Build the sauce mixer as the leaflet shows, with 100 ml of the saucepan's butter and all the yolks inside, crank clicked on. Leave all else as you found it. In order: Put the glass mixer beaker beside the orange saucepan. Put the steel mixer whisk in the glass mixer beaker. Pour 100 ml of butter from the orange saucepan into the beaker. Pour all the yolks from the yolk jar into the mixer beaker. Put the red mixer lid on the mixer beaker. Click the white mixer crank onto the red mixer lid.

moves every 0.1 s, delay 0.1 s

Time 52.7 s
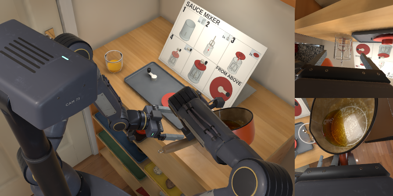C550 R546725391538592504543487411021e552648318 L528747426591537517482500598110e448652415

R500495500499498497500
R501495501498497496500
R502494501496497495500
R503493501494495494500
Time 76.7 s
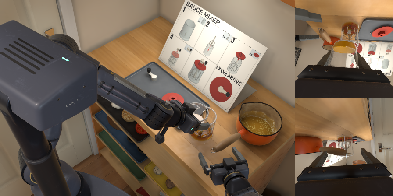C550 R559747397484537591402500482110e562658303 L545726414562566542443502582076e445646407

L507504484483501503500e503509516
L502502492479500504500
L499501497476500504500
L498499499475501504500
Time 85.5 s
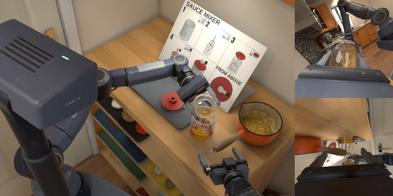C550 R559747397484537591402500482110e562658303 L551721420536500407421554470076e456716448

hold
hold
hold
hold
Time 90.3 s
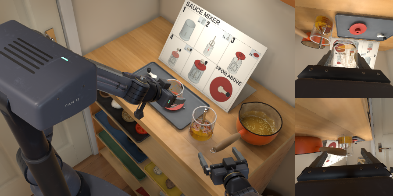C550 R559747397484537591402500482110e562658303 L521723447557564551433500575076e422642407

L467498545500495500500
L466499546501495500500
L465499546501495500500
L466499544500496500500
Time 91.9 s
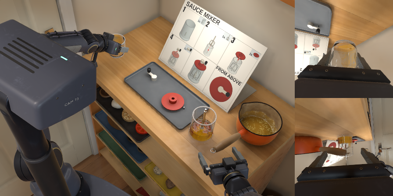C550 R559747397484537591402500482110e562658303 L468737519541564564416500554076e405658429

L491542510501498500500
L494535505501498500500
L497529502
L499522500
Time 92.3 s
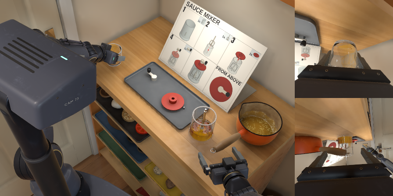C550 R559747397484537591402500482110e562658303 L465754524539564566414500551076e417662435

L499517499
L500510499
L500505499
hold
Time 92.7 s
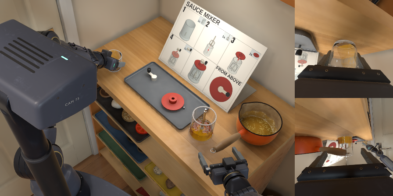C550 R559747397484537591402500482110e562658303 L465761524539564566414500551076e422665437

L500500498500500500534
hold
hold
L499500499
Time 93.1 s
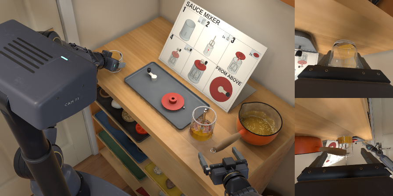C550 R559747397484537591402500482110e562658303 L465761524539564566414500551081e422665437

hold
hold
hold
hold
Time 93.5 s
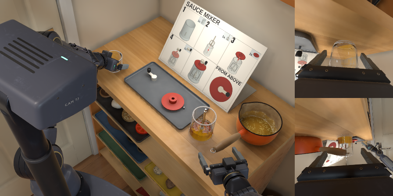C550 R559747397484537591402500482110e562658303 L465761524539564566414500551110e422665437

hold
hold
hold
hold
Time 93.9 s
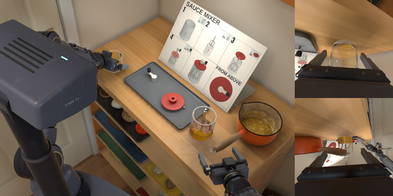C550 R559747397484537591402500482110e562658303 L465761524539564566414500551110e422665437

hold
hold
L500499499
hold
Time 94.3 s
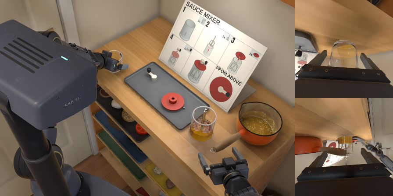C550 R559747397484537591402500482110e562658303 L465761524539564566414500551110e422665437

hold
hold
hold
hold
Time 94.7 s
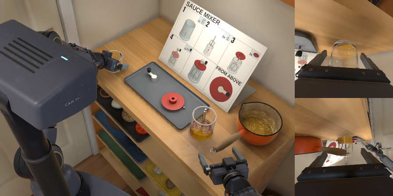C550 R559747397484537591402500482110e562658303 L465761524539564566414500551110e422665437

hold
R498499499497499499500
R497499500494498497500
R496499500490497495500
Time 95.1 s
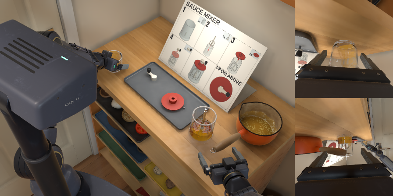C550 R558747397483540590402500481110e560656303 L465761524539564566414500551110e422665437

R496498500486496493500
R496497500483497491500
R496496500483498490500
R496496501485501489500
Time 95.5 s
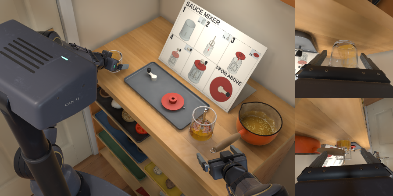C550 R557746397485560579403507476110e549648307 L465761524539564566414500551110e422665437

R497495501487504489500
R497494502490505489500
R498493502494506490500
R498493503498508491500 L499495497
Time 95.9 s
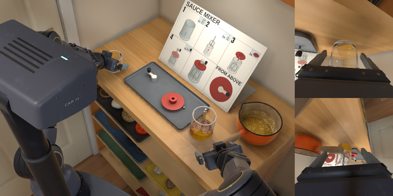C550 R556744398499574567404519479110e540642308 L465761524539564566414500551110e422665437

R497493503501508492500 L497490495
R496494502502507495500 L496487493
R498495501504506497500 L496486492
R499495501505505498500e514508490 L496485492
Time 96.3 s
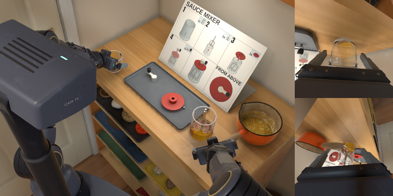C550 R555742400514573567405528490110e540643306 L464757522539564566414500551110e419661434

R499494502506505498500e514509490 L496481489500501500500
R496492504508506499500e517511491 L498473484499502500500
R495491504511506502500e522515489 L503469478499503501491
R494489505514506505500e528520487 L511469472499506502500
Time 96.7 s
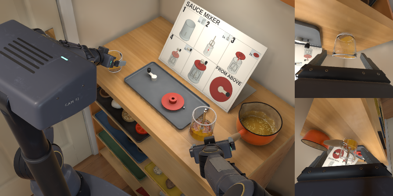C550 R554739401521565573405530501110e547647302 L463747516540564565415500552110e411655426

R495489505515506507500e532526486 L522475468498508502460
R494489506516505509500e534532484 L529481465497510503460e479498491
R494490505516503511500e535537483 L538487460497512503460e488499495
R494490504514502511500e531537484 L539493459497512503460
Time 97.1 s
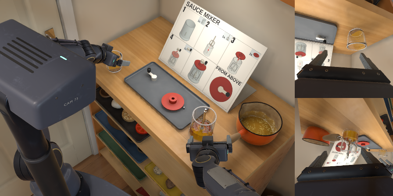C550 R552735404521550584402517514110e561660295 L473738502545568558422499563091e402652422

R494491504511501509500e525533487 L540496458496512503471
R495493503508500507500e517526491 L540498458496512503500
R496495502506500505500e511517494 L539498459497512503500
R497497501e507509497 L540498458497512503500
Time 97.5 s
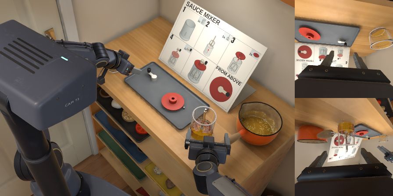C550 R550731406517539591402502517110e569671290 L491736485551573545435499576055e405652422

R498498500501499501500e502505499 L538498460497511503500
Re501502499 L538498461497511503500
L535502466497510502500
L530510476498508502500
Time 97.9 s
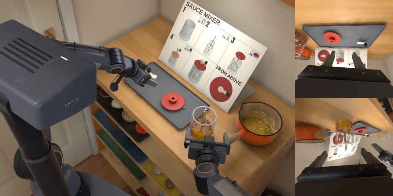C550 R549731406515538591401500517110e570672290 L507736468554577534448499585055e412653425

L525517486499505501500
L518521495499503500500
L511520500
L506515502
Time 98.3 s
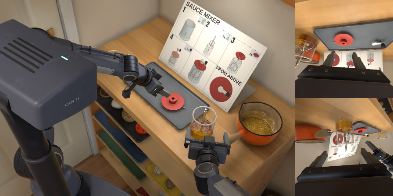C550 R549731406515538591401500517110e569672290 L517744463555579528454500589055e421657429

L503507501
L501503500
L499500500
hold
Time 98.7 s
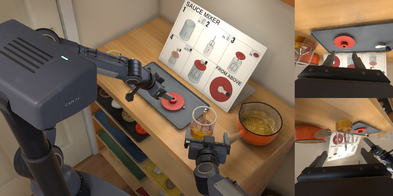C550 R549731406515538591401500517110e569672290 L519747464555579528454500589055e423658430

hold
hold
L501503501
L504507502
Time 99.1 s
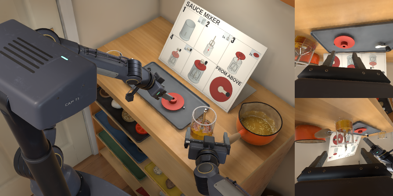C550 R549731406515538591401500517110e570672290 L519747464555579528454500589055e424658430

L508513504
L511517505
L512520507
L513520506
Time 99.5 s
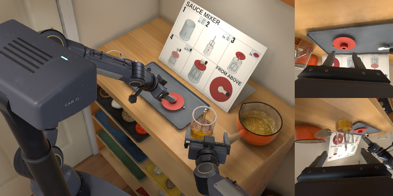C550 R549731406515538591401500517110e569672290 L523753466555579528454500589055e430662433

L510516505
L507511504
L504506502
L502503501
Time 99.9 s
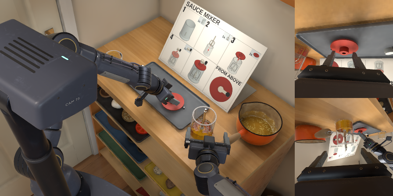C550 R549731406515538591401500517110e569672290 L528760468555579528454500589055e436665435

hold
hold
L499499500500500500460
L499499500500500500460
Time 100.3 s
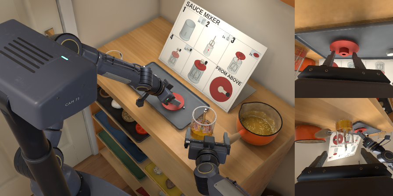C550 R549731406515538591401500517110e569672290 L528761468555579528454500589055e436666436

L499500499500500500460
hold
L499499499500500500460
L499499500500500500464
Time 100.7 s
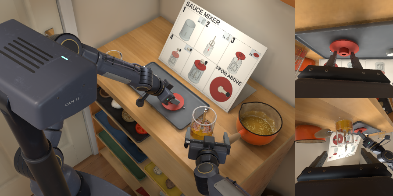C550 R549731406515538591401500517110e569672290 L528761468555579528454500589030e436666436

L499499500
hold
hold
L499497499
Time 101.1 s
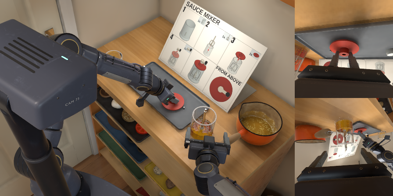C550 R549731406515538591401500517110e569672290 L528761468555579528454500589030e436666436

L499494499
L499489500
L499485500
L499482499
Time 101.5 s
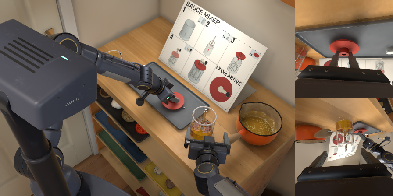C550 R549731406515538591401500517110e569672290 L528758469555579528454500589030e434665435

L499482499
L499486500
L499491500
L499495500
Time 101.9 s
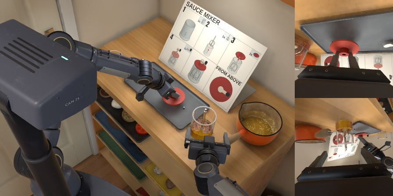C550 R549731406515538591401500516110e570672290 L528751468555579528454500589030e431664435

hold
hold
L499499499
L499498499
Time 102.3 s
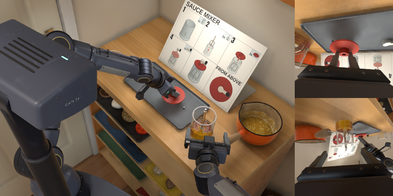C550 R549731406515538591401500517110e569672290 L528751469555579528454500589030e431663435

L501493497500502500500
L503487494500504500500
L505476490500508500500
L507467486500511500500
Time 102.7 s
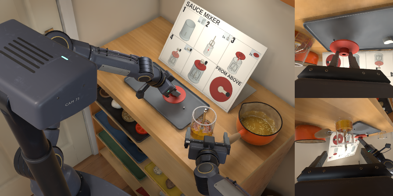C550 R549731406515538591401500517110e569672290 L529747467556579526458500591030e428663435

L510459481500514500500e487504505
L514457477500516500500e492505505
L517462471500516500500e500506504
L520472466500516500500e508506503
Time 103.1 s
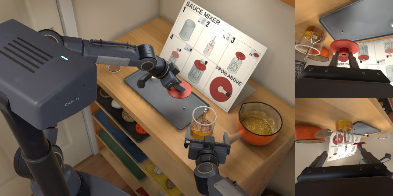C550 R549731406515538591401500516110e569672290 L534730459560579514478500598030e425665437

L524481460500517500500
L527487456500517500500
L527489456500516500500
L523489461500514499500
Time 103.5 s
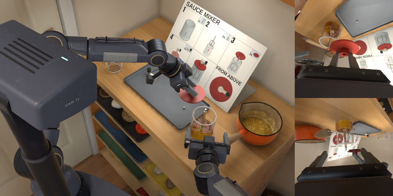C550 R549731406515538591401500517110e569672290 L545723441561579499502500600030e433667437

L518490467500512499500
L513494477500509500500
L507499487500505500500
L502503494
